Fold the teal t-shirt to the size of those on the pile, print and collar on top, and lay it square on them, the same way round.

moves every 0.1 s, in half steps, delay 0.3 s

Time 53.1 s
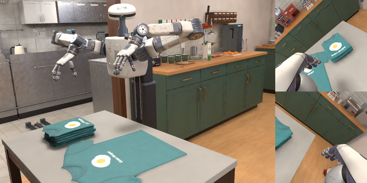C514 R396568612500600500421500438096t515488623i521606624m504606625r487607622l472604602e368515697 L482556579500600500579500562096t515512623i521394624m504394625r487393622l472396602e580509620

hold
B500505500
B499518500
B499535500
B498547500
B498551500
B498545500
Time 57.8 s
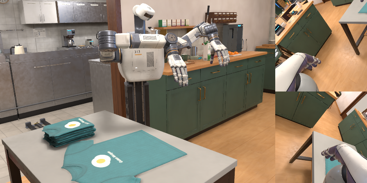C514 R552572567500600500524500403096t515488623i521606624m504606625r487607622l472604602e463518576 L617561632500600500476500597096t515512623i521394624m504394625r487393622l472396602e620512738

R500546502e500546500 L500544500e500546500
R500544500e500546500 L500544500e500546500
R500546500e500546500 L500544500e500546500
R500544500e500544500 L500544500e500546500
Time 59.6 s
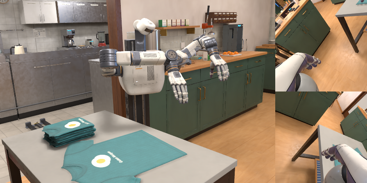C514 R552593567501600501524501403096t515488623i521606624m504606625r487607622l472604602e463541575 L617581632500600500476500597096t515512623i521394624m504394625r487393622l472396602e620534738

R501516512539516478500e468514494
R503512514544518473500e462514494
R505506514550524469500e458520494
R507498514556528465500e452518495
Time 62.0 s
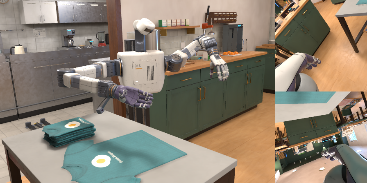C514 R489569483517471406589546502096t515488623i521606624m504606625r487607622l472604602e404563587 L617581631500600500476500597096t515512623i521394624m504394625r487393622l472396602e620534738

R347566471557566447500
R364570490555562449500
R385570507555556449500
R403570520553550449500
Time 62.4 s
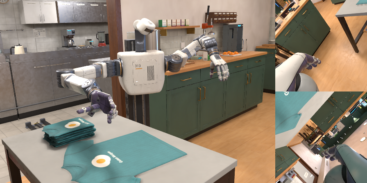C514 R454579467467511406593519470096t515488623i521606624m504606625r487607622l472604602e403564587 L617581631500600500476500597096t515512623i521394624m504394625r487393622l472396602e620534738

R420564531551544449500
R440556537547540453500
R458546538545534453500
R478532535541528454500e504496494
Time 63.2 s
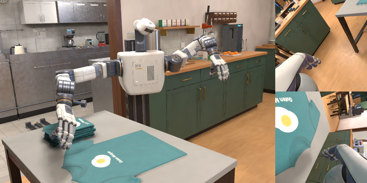C514 R421605476459585468566503425096t515488623i521606624m504606625r487607622l472604602e402565588 L617581631500600500476500597096t515512623i521394624m504394625r487393622l472396602e620534738

R513498519520508469500e508496494
R513494517518506473500e508494494
R511492513513504477500
R509492511511504481500
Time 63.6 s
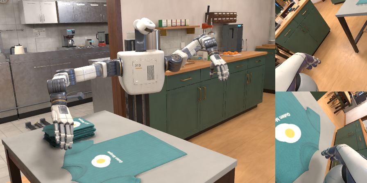C514 R423607482480597488558502419096t515488623i521606624m504606625r487607622l472604602e403563587 L617581632500600500476500597096t515512623i521394624m504394625r487393622l472396602e620533738

R508494508507502486500
R506498506507502490500
R502498502
hold
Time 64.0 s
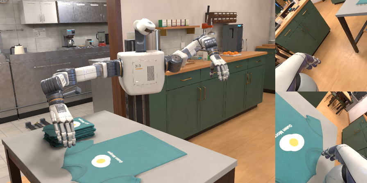C514 R426606485496600497556500417096t515488623i521606624m504606625r487607622l472604602e405563586 L617581631500600500476500597096t515512623i521394624m504394625r487393622l472396602e620534738

hold
hold
hold
hold
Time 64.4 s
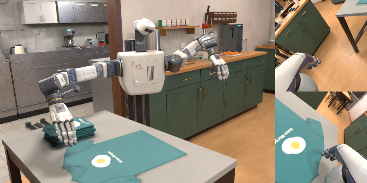C514 R427605486500600500555500417096t515488623i521606624m504606625r487607622l472604602e405563586 L617581631500600500476500597096t515512623i521394624m504394625r487393622l472396602e620534738

R502500500
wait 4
L500500498
L502502494500500502500
L505502490498498504500e515514491
L505504484498498508500e523522487
L507504480497498510500e527526484
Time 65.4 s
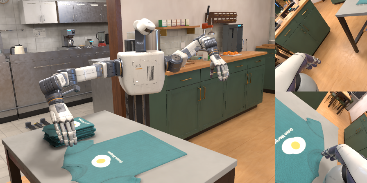C514 R427605486500600500555500417096t515488623i521606624m504606625r487607622l472604602e405563586 L617581631500600500476500597096t515512623i521394624m504394625r487393622l472396602e620534738

L508508474497496510500e531528476
L508510468497496512500e536534472
L506512462497496514500e540540464
L509514456497496516500e543544458
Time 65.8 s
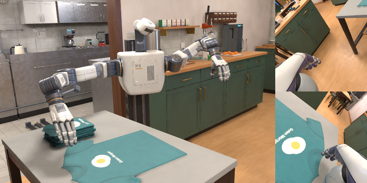C514 R427605486500600500555500417096t515488623i521606624m504606625r487607622l472604602e405563586 L617582629496600499475500597096t515512623i521394624m504394625r487393622l472396602e623537735

L507516452497494516500e543546450
L503518446499494516500e545548443
L500522440499494518500e544552434
L496524432501494520500e545556424
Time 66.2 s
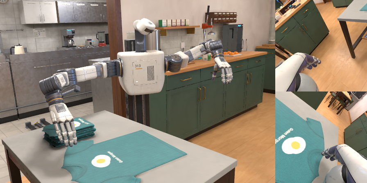C514 R427605486500600500555500417096t515488623i521606624m504606625r487607622l472604602e405563586 L619584622487599497472500596096t515512623i521394624m504394625r487393622l472396602e631544729

L490528425503494520500e541554414
L485530421505496518500e537552408
L477534416505496518500
L469532412507496518500
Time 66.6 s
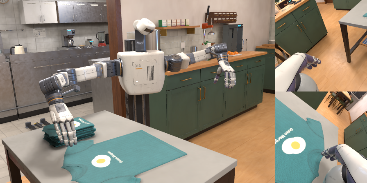C514 R427605486500600500555500417096t515488623i521606624m504606625r487607622l472604602e405563586 L618588611475597496469496595096t515512623i521394624m504394625r487393622l472396602e639554717

L459534407509496517500e519552383
L450536405511496515500e509544376
L438536402511496511500e500534372
L430534404512496509500
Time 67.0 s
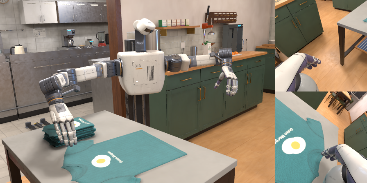C514 R427605486500600500555500417096t515488623i521606624m504606625r487607622l472604602e405563586 L614593596464593498467489594096t515512623i521394624m504394625r487393622l472396602e645564698

L419532405514496505500
L411530407514498503500
L401528410514498501500e456518365
L393526414512498497500e446504367
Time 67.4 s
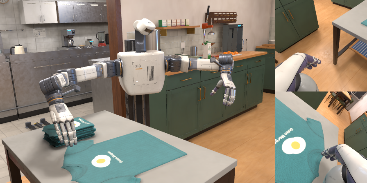C514 R427605486500600500555500417096t515488623i521606624m504606625r487607622l472604602e405563586 L603600578456590504466479592096t515512623i521394624m504394625r487393622l472396602e646572674

L388522421512498493500
L386520429511498491500
L384516435509496488500
L381512443507496484500e414486395
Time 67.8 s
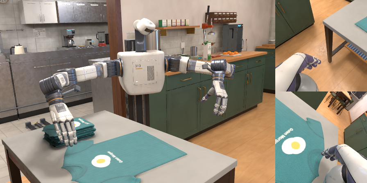C514 R427605486500600500555500417096t515488623i521606624m504606625r487607622l472604602e405563586 L585605561455588512465470589096t515512623i521394624m504394625r487393622l472396602e638575648

L381508449505496482500e408478402
L382504457503496480500e407474414
R500500500 L386504463499496480500e404474424
L390500469497496480500
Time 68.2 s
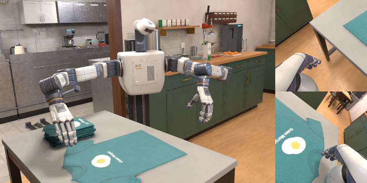C514 R427605486500600500555500417096t515488623i521606624m504606625r487607622l472604602e405563586 L564609548461590518461466586096t515512623i521394624m504394625r487393622l472396602e623575626

L395496476495496480500
L399496482493496480500
L407492486491496481500e408476461
L412492491491496481500e410472467
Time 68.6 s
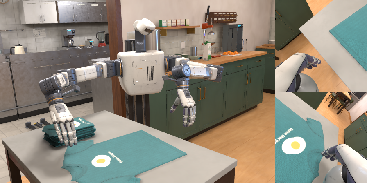C514 R427605486500600500555500417096t515488623i521606624m504606625r487607622l472604602e405563586 L542609541472594518455471585096t515512623i521394624m504394625r487393622l472396602e605570611

L418490495491496483500e417476475
L424492498489496483500e423482481
Re500496502 L434490498489496485500e429482486
L442490501489498487500e438480490
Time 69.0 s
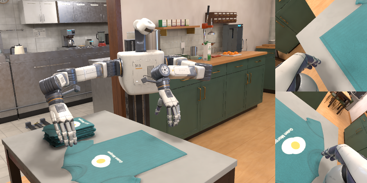C514 R427605486500600500555500417096t515488623i521606624m504606625r487607622l472604602e405563586 L525608538484598513450481584096t515512623i521394624m504394625r487393622l472396602e587565603

L450492501491498489500
L458492502492498492500
L466494502492498492500
L474494502
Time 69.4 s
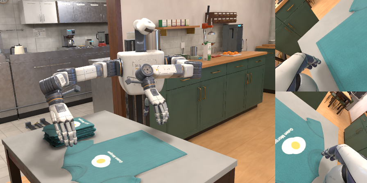C514 R427605486500600500555500417096t515488623i521606624m504606625r487607622l472604602e405563586 L512607537494600506446492584096t515512623i521394624m504394625r487393622l472396602e573562600

L482496503496498496500
L490498501
hold
hold
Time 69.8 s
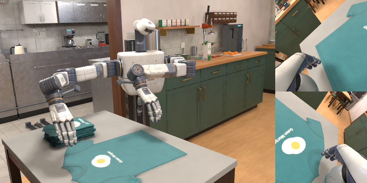C514 R427605486500600500555500417096t515488623i521606624m504606625r487607622l472604602e405563586 L505606537499600501445499584096t515512623i521394624m504394625r487393622l472396602e565560599

hold
hold
hold
L502500500
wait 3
R500506500t500509501i500491501m500490500r500491500l500493504 L500506500t500491501i500509501m500509500r500510500l500507504
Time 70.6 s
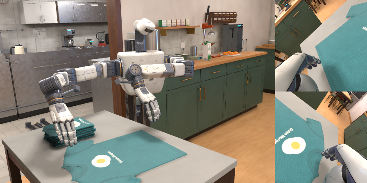C514 R427605486500600500555500417096t515488623i521606624m504606625r487607622l472604602e405563586 L504605537500600500445500583096t515512623i521394624m504394625r487393622l472396602e563560599

R500510500t500512501i500488501m500488500r500488500l500491505 L500510500t500489501i500512501m500512500r500512500l500509505
R500516500t500514501i500487500m500488500r500488500l501491504 L500516498t500486501i500513500m500512500r500512500l501509504
R500516498t500512500i500489500m500488500r500488500l501490504 L500518498t500488500i500511500m500512500r500512500l501510504
R500520498t500512500i500489500m500488500r500488500l500492502 L500522500t500488500i500511500m500512500r500512500l500508502
R500522500t500505500i500497500m500499500r500493500l500493501 L500522500t500495500i500505500m500505500r500505500l500508501
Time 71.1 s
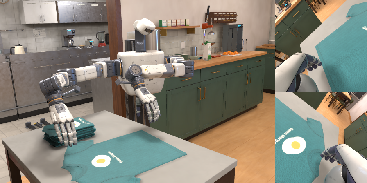C514 R427606486500600500555500417086t515496624i521597626m504598625r488598622l472598605e405563586 L504606538500600500445500583086t515504624i521403626m504402625r488402622l472402605e564561599

R500524500t501519498i500490499m500496499r500495500l500495500 L500522500t500496500i500504500m500505500r500504500l500505500
R500524500t500505500i500497500m500498500r500498500 L500524498t500493500i500504500m500502500
R500526498t501517498i500490499m500491499 L500526500t500498500i500502500m500503500
R500526500t499493500i500503500m500498500 L500526498498502500500t500492500i500505500m500503500
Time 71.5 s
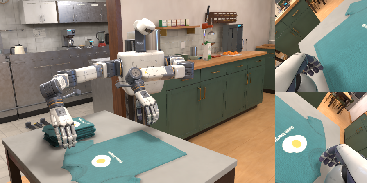C514 R427610486500600500555500417060t515510624i521584625m504586625r488584622l473587609e405565585 L504610537500600500445500583060t515491624i521416625m504415625r488415622l473414609e564563599

R500526500 L500524498t500502500i500499500m500501500e502508500
R500524500t499489501 L502524498e502508500
R500524500 L502524500e500510500
R500524498 L500526500e498514500
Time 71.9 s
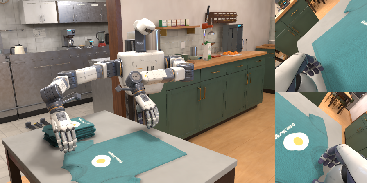C514 R427614486500600500555500417041t516523624i521577625m504580625r488583622l473584609e405567585 L504614537500600500445500583052t515486625i521420625m504418625r488417622l473416609e564565599

R500522498 L500522500e500508500
R500520498 L500520500
R500516500 L500514500
R502512500 L500512500
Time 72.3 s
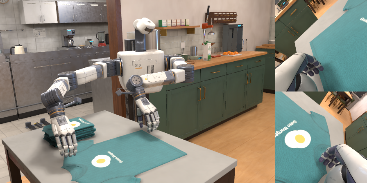C514 R427619486500600500555500417055t515512624i521582625m504582625r488583622l473584609e406568585 L505619537500600500445500584054t515488625i521418625m504419625r488417622l473416609e564567599

R502508500 L500508500
hold
hold
hold
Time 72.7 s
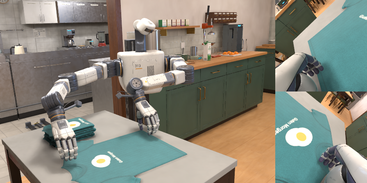C514 R427622486500600500555500417055t515512625i521582625m504582625r488583622l473584609e406570585 L505622537500600500445500584055t515488625i521418625m504419625r488417622l473416609e564569599

R500502500 L500502500
R500506500498500500500 L500506500
R500514500 L500514500
R498518502 L498518500500498500500
R498518502498500500500 L498518500
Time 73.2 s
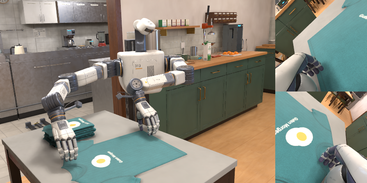C514 R427623486500600500555500417055t515512625i521582625m504582625r488583622l473584609e406570585 L505623537500600499445501584055t515488625i521418625m504419625r488417622l473416609e564569599

R500516500 L498516500
R500518500 L500516500498500498500
R500516500 L500514500
R500514500 L500514500
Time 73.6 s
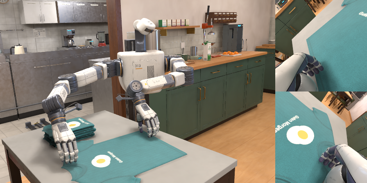C514 R427626486500600499555499417055t515512625i521582625m504582625r488583622l473584609e405572586 L504626537500600500445500583055t515488625i521418625m504419625r488417622l473416609e563571599

R500514500500500498500t501500500
L500512500
R498512498t502500500 L500510500
hold
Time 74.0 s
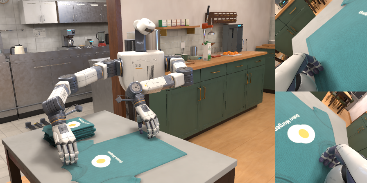C514 R427627486500600498555498417055t514512624i521582625m504582625r488583622l473584609e406573586 L504627537501600498445502583055t515488624i521418625m504418625r488417622l473416609e563571599

Rt503500500
Rm500500501
hold
Rt503500501 Lt499501500
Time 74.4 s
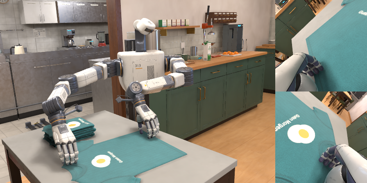C514 R427627486501600498555498417055t514512624i521582625m504582625r488583622l473584609e406573586 L504627537501600499445501583054t515488624i521418625m504418625r488417622l473416609e563572599

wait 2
Rt501505500i500495500m500495500r500495500l500494500 Lt500495500i500505500m500505500r500505500l500506500
hold
Ri500495501m500495500r500495500l500495500 Li500505500m500505500r500505500l500505500
R500510498t501505500i500495501m500494500r500495500l500495500 Lt500495500i500505500m500505500r500505500l500505500
Ri500495500r500495500l500495500 Li500505500m500505500r500505500l500505500
R500512498t501500500i500494500m500494500r500495500l500495500 Lt499500500i500505500m500505500r500505500l500505500
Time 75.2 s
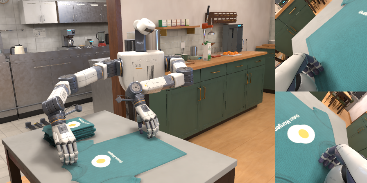C514 R427627486501600498555498417051t514512624i521579625m504579626r488579622l473579609e406573586 L504627537501600499445501583050t515487624i521421625m504421625r488421622l473421609e563572599

Ri500494500m500494500r500495500l500495500 Lt500501500i500505500m500505500r500505500l500505500
Ri500494500m500494500r500495500l500495500 L502508498i500506500m500505500r500505500l500505500
Ri500493499m500494499r500495500l500495500 Li500506500m500505500r500505500l500505500
Ri500493499m500494499r500495500l500495500 L500510498i500506500m500505500r500505500l500505500
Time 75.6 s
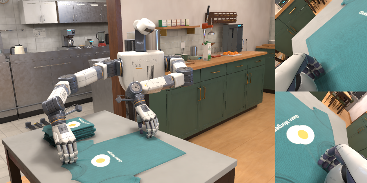C514 R427627486501600498555498417044t514514624i521573626m504573626r488573622l472574609e405573586 L504627537501600499445501583044t515486624i521426626m504426625r488427622l472426609e563572599

Ri500494500m500494500r500495500l500495500 L500510498i500506500m500505500r500505500l500505500
Ri500496500r500495500l500495500 Li500506500m500505500r500505500l500505500
Ri500495500m500495500r500495500l500495500 Li500507500m500505500r500505500l500505500
Ri500494500m500495500r500495500l500495500 Li500507499m500505500r500505500l500505500
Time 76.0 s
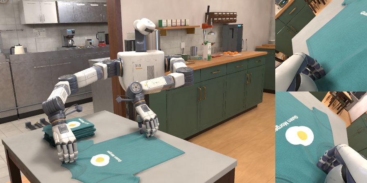C514 R427627486501600498555498417038t514513624i521565625m504566625r488566622l472567609e405573586 L504627537501600498445502583039t515487624i521433626m504432625r488433622l472433609e563572599

Ri500495500m500495500r500495500l500495500 Li500507499m500505500r500505500l500505500
Ri500494500m500495500r500494500l500495500 Li500506500m500505500r500505500l500505500
Ri500494500m500495500r500494500l500495500 Li500505500m500505500r500505500l500505500
Ri500494500m500495500r500494500l501495500 Li500506500m500505500r500506500l501505500
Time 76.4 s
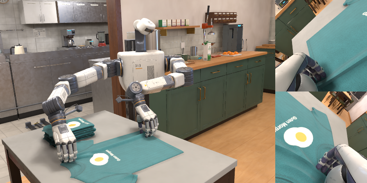C514 R427627486501600498555498417032t514513624i521559626m504560625r488560622l472560609e405573586 L504627537501600498445502583033t515487624i521440626m504439625r488440622l472439609e563572599

Ri500493499m500495500r500494500l501495500 Li500506499m500505500r500506500l501505500
Ri500494498m500495500r500494500l500495500 Li500506499m500505500r500506500l500505500
Rm500495500 Li500505499m500505500r500505500
Rt501515499i500497499m500499499l500498500 Lm500505500l500502500
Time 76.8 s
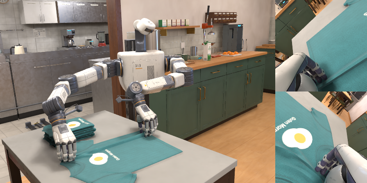C514 R427627486501600498555498417025t514513624i521553626m504554626r488553622l472554609e405573586 L505627537501600498445502583026t515487624i521446626m504445625r488446622l472446609e563572599

Rt503531494i499489496m500496497 Lt500484499i499504499m500501499
Rt505546485i497481490m501491495 Lt502467493i498511495m500504497
Rt505542482i496481489m501488495 Lt504453484i497519490m501509495
Ri495482490m500488495 Lt505460482i498518489m501511495
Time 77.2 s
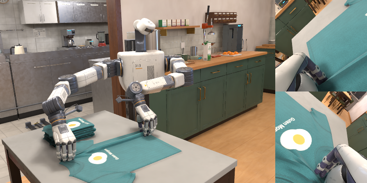C514 R427627486501600498555498417017t514515624i521547624m504548625r488547622l472549609e405573586 L504627537501600499445502583019t515487624i521453625m504452625r487453622l472451609e563572599

Rt505540482i496480489 L502510498t505460482i499519489m501509496
Rt505541480 Lt505460481
Lt504460481
Lt504460480
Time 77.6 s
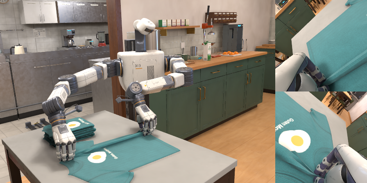C514 R427627486501600498555498417001t515529623i521545624m505545624r488547622l472549609e405573586 L504627537501600499445501583000t516471623i520456623m505457622r488454622l472451609e563572599

R498512498
Rt505541480
hold
hold
hold
L502512496
hold
L502510496
Rt505541480
hold
Lt504460480
hold
hold
hold
L502512496
hold
L502510496
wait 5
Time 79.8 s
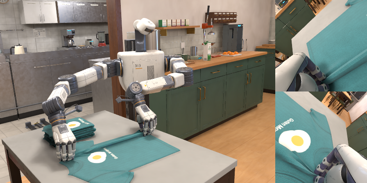C514 R427627486501600498555498417001t515530624i521546624m505545625r488547622l472549609e405573586 L504627537501600498445502583000t516469623i521454624m504457623r488454622l472451609e563572599

R500504496 L502502498
R500494496 L502492498
R500482496 L502482496
R502472498 L502470498
R504464500498500498500 L504464500498500500500
R504462500 L506460502498500498500
R504458498 L506460500498500498500
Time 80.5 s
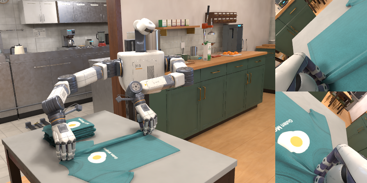C514 R427625485501600498555498417001t516530624i521546624m505546625r488547622l472549609e405572586 L505625537501600499445501583000t516468623i521454624m504457623r488454622l472451609e563571599

R506458496498498500500 L506458500498500498500
R510456497496498498500 L510456499496500498500
R512452497 L512454499
R516452497496500498500 L514452497496498498500e514468503
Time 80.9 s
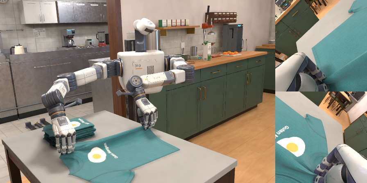C514 R428618485502600498555497417001t516530624i521546624m505546625r488547622l472549609e404570586 L505618537502600498445503583000t516468623i521454624m504457623r488454622l472451609e564568599

R518452495496500498500e500478498 L518450495496498498500
R522454493496500496500 L520454495496498496500
R523452491494500496500 L520454493496500496500
R525458491 L520458493496500496500
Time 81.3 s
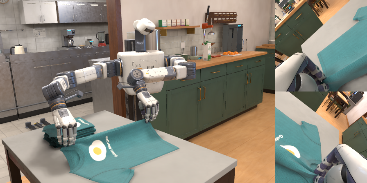C514 R431609485503600495556494417001t516530624i521546624m505546625r488547622l472549609e404567586 L508609536503600495444506583000t516468623i521454624m504457623r488454622l472451609e566563599

R523460491494498498500 L522460493496500498500
R523464491496498498500 L522464493496498498500
R523468489496498498500 L523468491496498498500
R525470487496500498500 L523470489496500498500
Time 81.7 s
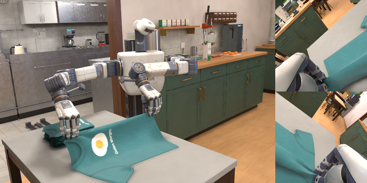C514 R435601483505600492556490418001t516530624i521546624m505546625r488547622l472549609e405564586 L512600535506600492444510582000t516468623i521454624m504457623r488454622l472451609e568558599

R525474487496500496500 L525472489496500498500
R525476487496500496500 L525474489496500498500
R525476487496498498500 L523478491496498498500
R523478487 L521480489496498498500
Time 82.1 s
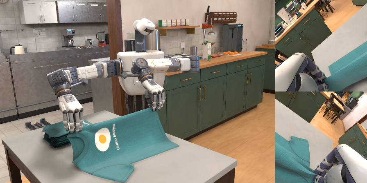C514 R439594481507599489556487418001t516531624i521546624m505546625r488547622l472549609e407561584 L516594533507599490444512582000t516468623i521454624m504457623r488454622l472451609e571554600

R521482487498498498500 L521482489496498498500
R519486487498500498500 L519484491
R517490489498500498500 L516488493498500498500
hold
